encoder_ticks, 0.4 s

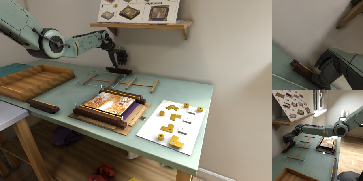R joints 20 39 52 -6 -41 8, 826 -271 66, 19 -9 -98, 88 -42 21, 26, tips 19 34 149, 27 78 150, 5 79 150, -16 79 145. Torso joints 681. Base. Camera -224 -425 411, 89 3 -46, 2 -100 -3
2280,2486,2635,1984,1581,2135,26,19,34,149,27,78,150,5,79,150,-16,79,145,681,0,0,2048

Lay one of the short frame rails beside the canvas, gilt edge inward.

2281,2495,2606,1983,1593,2134,28,20,32,149,27,80,150,5,80,150,-16,81,145,681,0,0,2048
